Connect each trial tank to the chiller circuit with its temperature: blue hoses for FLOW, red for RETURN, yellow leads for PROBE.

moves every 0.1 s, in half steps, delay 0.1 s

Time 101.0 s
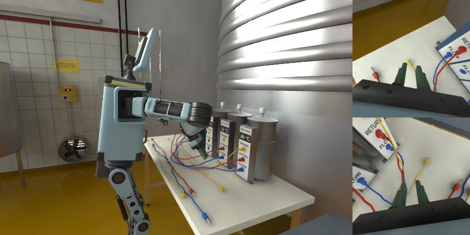C510 R549600484552582477459500409024e530526425 L478593662522582552592500461024e397520656

R460514445500536500500 L436516493500466502500
R460516445498536500500e490510483 L436516495500466502500
R460516445498534500500 L436520495500466500500
R456516445500534500500 L434522493500466500500
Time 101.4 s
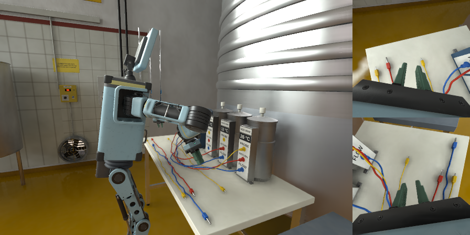C510 R540604472544582464436500423024e528529421 L464597660507582556599500487024e393522656

R454518443500534500500 L433524491500464500500
R454518441500534500500 L433526491502464500500
R452522438500534500500 L431532490502466500500
R447524436498534500500 L429540490500466500500
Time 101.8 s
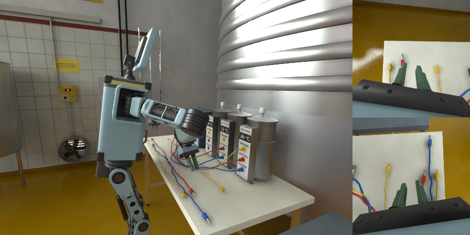C510 R529608457531582453416500445024e522533411 L447603658490582557599500517024e388523654

R445528434498532500500 L431546490500468500500
R450534440500522500500 L443554492500478500500
R459538449500512500500 L458558493500488500500
R475532469 L476544497
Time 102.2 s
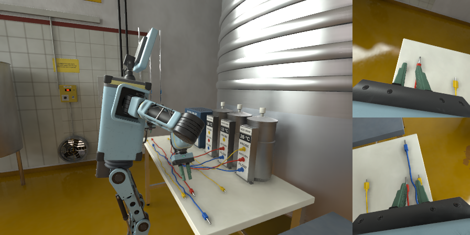C510 R519614445522582447408500462024e516535404 L434612657480582554593499536024e387524654

R491522489 L492526499
R498510498 L500512502
R500504500 L500506500
hold
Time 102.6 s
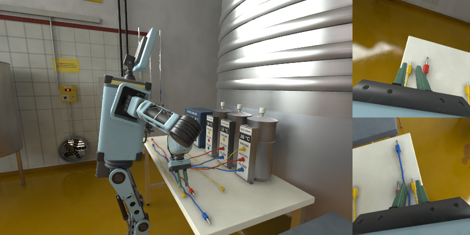C510 R516619440521582446407500464024e514537402 L431619656479582553593499538024e388526654

hold
R500500500
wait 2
R498508500500500500497 L502508498500502502497
R498518502500498500500 L502518496500504502500
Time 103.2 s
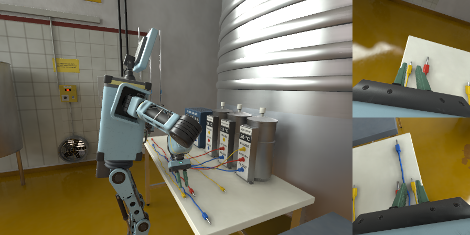C510 R516619440521582447407500464024e514537402 L431619656479582553593500537024e389526654

R498530502e510510515 L502528496500504500500
R500536502 L500534496500504500500
R500536502 L500538496
R500532500 L502532498
